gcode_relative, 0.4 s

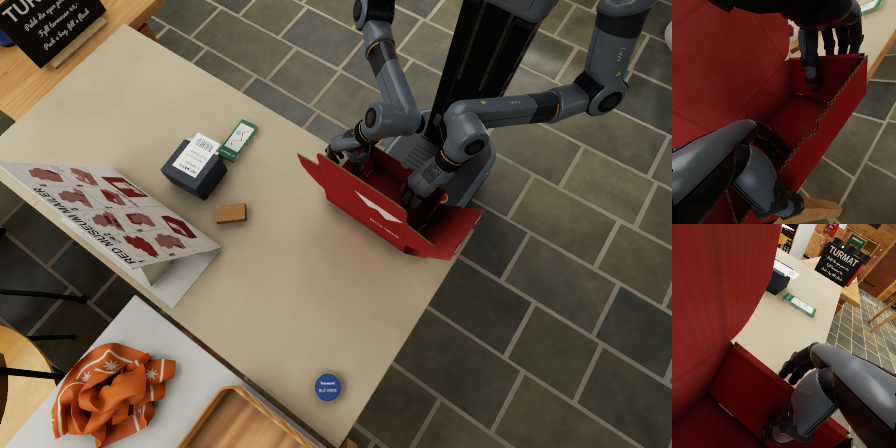R 516 -85 841, 15 19 -97, 13 -98 -17, 62, tips 18 6 124, 27 83 125, 6 85 125, -16 82 121. L 458 107 838, -10 3 -99, -94 31 10, 56, tips 17 -10 124, 27 -83 125, 6 -84 124, -16 -83 121. Base. Camera 930 245 1821, -26 -24 -93, -61 80 -4

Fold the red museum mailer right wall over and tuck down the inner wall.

T1 G91 G1 X-6.2 Y-0.1 Z-13.3 A-8.1 B-1.3 C-9.0 S52.9
T1 M100 (thumb) 0.4 2.5 -0.2
T1 M100 (index) -0.3 -3.2 0.0
T1 M100 (middle) 0.0 -3.2 0.0
T1 M100 (ring) 0.4 -2.8 0.0
T2 G91 G1 X0.0 Y0.0 Z0.0 A0.0 B0.0 C0.0 S56.3
